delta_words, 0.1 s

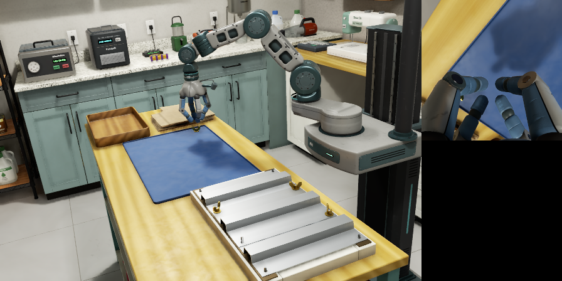R -111 548 1628, 0 100 -1, -94 0 -33, 24, tips 0 -21 157, 21 0 157, 0 21 157, -22 0 157. Base. Camera 650, -3 37 93, 100 9 0

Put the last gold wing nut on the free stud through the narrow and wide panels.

R left 6 down 5 away 56 ccw 9 close 1t500500500i500500500m500499500r501500500 B500500500
